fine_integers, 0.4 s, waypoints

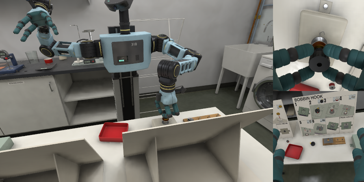R 316 -404 445, 86 1 -51, -7 -99 -14, 112, tips 19 -66 131, 19 66 131, -19 66 131, -19 -66 131. L 532 73 79, 0 1 -100, 99 12 0, 11, tips 19 13 109, 19 -13 109, -19 -13 109, -19 13 109. Base. Camera 1021 -173 485, -87 20 -46, 25 97 -4
31613,-40407,44456,-26514,1953,-15034,11170,1858,-6585,13116,1857,6569,13121,-1857,6569,13122,-1857,-6569,13122,53178,7286,7870,-20788,-23462,-18,1073,1857,1349,10949,1857,-1344,10945,-1857,-1312,10897,-1857,1300,10918,0,0,0

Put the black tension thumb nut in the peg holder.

31599,-40434,44455,-26523,1946,-15035,11170,1858,-6583,13116,1857,6567,13122,-1857,6567,13122,-1857,-6567,13122,53219,7279,7871,-29381,-11080,-44,1063,1857,1399,10862,1857,-1335,10954,-1857,-1301,10905,-1857,1348,10902,-12,-83,-7
